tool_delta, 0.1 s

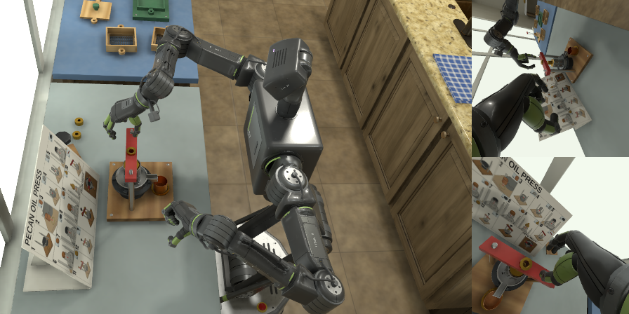R -172 1181 1029, 0 100 0, -99 1 -14, 48, tips 15 15 124, 24 78 125, 6 79 126, -10 40 64, -22 39 58. L -9 1156 688, -62 78 -6, 11 1 -99, 33, tips 15 -14 109, 16 -81 110, 6 -43 74, -10 -40 66, -21 -39 60. Base. Camera 1447, 11 77 63, 99 -15 0

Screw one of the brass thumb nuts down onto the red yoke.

R455527511500500498501t500500500i500501500m500500500r500500501l501500500 L499499500500500500501t500500500i500500501m500500499r500500500l501500499 B500500500
